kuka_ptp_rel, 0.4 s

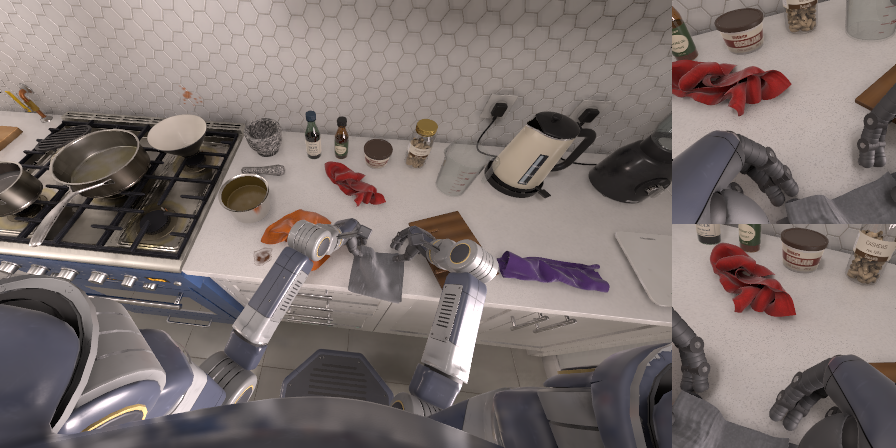R joints 82 -15 -66 106 18 -73 -8, 431 -129 462, -5 46 -89, 100 -5 -8, 24, tips 15 28 124, 23 66 125, 6 66 125, -10 40 66, -21 39 59. L joints -37 4 12 98 7 -63 32, 435 -28 463, -10 -45 -89, -100 4 9, 24, tips 15 -27 124, 24 -67 125, 6 -66 125, -10 -40 66, -21 -39 59. Torso joints 724. Base. Head 6 57. Camera 101 7 1095, 54 5 -84, 10 -100 0

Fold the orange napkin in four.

R: PTP_REL {A1 1.76, A2 3.37, A3 -4.82, A4 -0.22, A5 1.51, A6 3.14, A7 0.13}
R: GRIP(29.2)
R: SET_thumb({thumb_x -0.1, thumb_y -2.3, thumb_z 0.1})
R: SET_index({index_x 0.0, index_y 1.6, index_z 0.0})
R: SET_middle({middle_x 0.0, middle_y 2.8, middle_z 0.0})
L: PTP_REL {A1 0.10, A2 1.78, A3 -0.32, A4 -0.36, A5 -2.89, A6 1.35, A7 -2.21}
L: GRIP(29.3)
L: SET_thumb({thumb_x -0.1, thumb_y 1.5, thumb_z 0.1})
L: SET_index({index_x 0.1, index_y -1.0, index_z 0.1})
L: SET_middle({middle_x 0.0, middle_y -1.4, middle_z 0.1})
